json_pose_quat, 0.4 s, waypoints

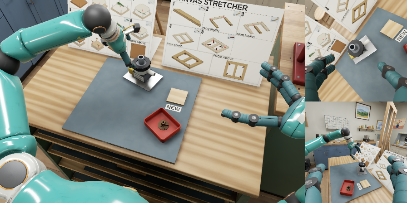R 412 -206 371, 37 93 -8, 93 -36 12, 126, tips 0 -75 146, 12 74 147, -12 74 147. L 585 191 218, 48 -3 -88, -72 -58 -38, 90, tips 0 54 145, 12 -53 147, -12 -53 147. Base. Camera 16 -164 808, 54 26 -80, 38 -92 -5
{"right": {"position": [0.412, -0.206, 0.371], "rotation": [0.346, -0.581, -0.448, -0.585], "gripper": 0.126, "thumb": [0.000, -0.075, 0.146], "index": [0.012, 0.074, 0.147], "middle": [-0.012, 0.074, 0.147]}, "left": {"position": [0.585, 0.191, 0.218], "rotation": [0.100, -0.860, 0.445, -0.229], "gripper": 0.090, "thumb": [0.000, 0.054, 0.145], "index": [0.012, -0.053, 0.147], "middle": [-0.012, -0.053, 0.147]}, "base": [0.000, 0.000, 0.000]}

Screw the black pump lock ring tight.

{"right": {"position": [0.411, -0.206, 0.370], "rotation": [0.348, -0.580, -0.445, -0.587]}, "left": {"position": [0.564, 0.193, 0.230], "rotation": [0.116, -0.867, 0.374, -0.309]}}
